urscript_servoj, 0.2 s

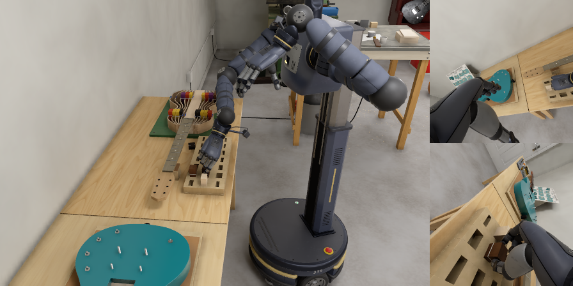R joints 56 -2 -88 74 25 -51 12, 529 177 57, 40 -15 -91, 35 94 0, 14, tips 15 26 124, 15 68 125, 7 43 69, -10 40 60, -21 40 55. L joints 97 88 -55 123 92 -94 34, 399 382 463, 0 0 -100, -100 0 0, 96, tips 15 12 123, 21 -106 124, 4 -106 125, -13 -107 122, -28 -104 102. Torso joints 793. Base. Camera 739 1315 877, -18 -84 -52, -97 23 -3
servoj([0.9846, -0.0342, -1.5366, 1.2942, 0.4289, -0.8958, 0.2151]) # right
rq_move(217) # right
set_thumb([0.015, 0.026, 0.124]) # right
set_index([0.015, 0.068, 0.125]) # right
set_middle([0.007, 0.043, 0.069]) # right
set_ring([-0.010, 0.040, 0.060]) # right
set_little([-0.021, 0.040, 0.055]) # right
servoj([1.6873, 1.5399, -0.9666, 2.1404, 1.6006, -1.6429, 0.5953]) # left
rq_move(0) # left
set_thumb([0.015, 0.012, 0.123]) # left
set_index([0.021, -0.106, 0.124]) # left
set_middle([0.004, -0.106, 0.125]) # left
set_ring([-0.013, -0.107, 0.122]) # left
set_little([-0.028, -0.104, 0.102]) # left
set_torso([0.793])
set_base([0.000, 0.000, 0.0000])

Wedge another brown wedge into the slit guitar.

servoj([1.0283, -0.0173, -1.5055, 1.3723, 0.4704, -0.9699, 0.2053]) # right
rq_move(253) # right
set_thumb([0.016, 0.041, 0.120]) # right
set_index([0.017, 0.053, 0.121]) # right
set_middle([0.007, 0.043, 0.067]) # right
set_ring([-0.010, 0.041, 0.058]) # right
set_little([-0.021, 0.040, 0.053]) # right
servoj([1.6877, 1.5400, -0.9663, 2.1415, 1.6009, -1.6434, 0.5961]) # left
set_base([0.000, 0.000, 0.0001])
